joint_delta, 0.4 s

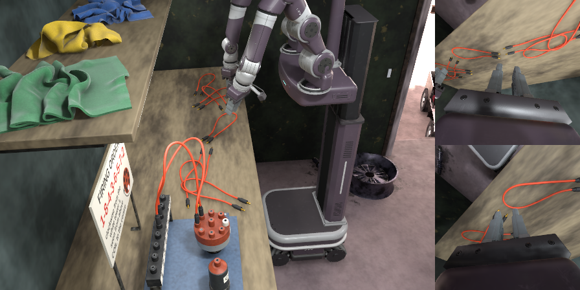R joints -9 19 38 108 0 15 42, 366 -140 967, 0 0 -100, 54 84 0, 23. L joints 20 26 -9 142 -113 -22 56, 391 231 1076, 31 -25 -92, 65 76 1, 24. Torso joints 813. Base. Camera 457 1509 1831, 0 -81 -58, -100 4 -6

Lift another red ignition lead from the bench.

R519612559438522389532500 L500500500500501500499500 B500500500
